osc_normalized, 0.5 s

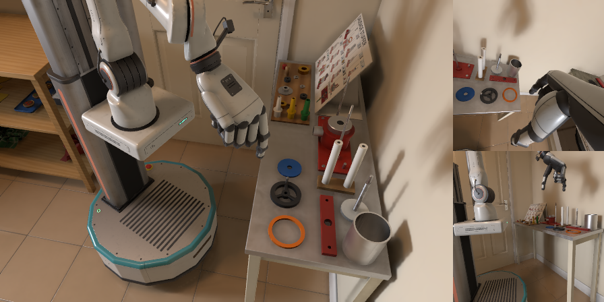R 537 -64 1064, -9 7 -99, 99 -11 -10, 82, tips 22 -5 176, 22 134 179, 9 62 106, -14 57 94, -30 55 85. Base. Camera 840 -543 1594, -40 57 -71, 82 57 -1

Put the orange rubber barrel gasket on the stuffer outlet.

[0.336, 0.136, -0.560, 0.140, 0.383, -0.670, 0.29, 0.001, 0.119, 0.000, 0.001, -0.125, -0.016, 0.000, 0.000, 0.000, 0.000, 0.000, 0.000, 0.000, 0.000, 0.000, 0.000, 0.000, 0.000]
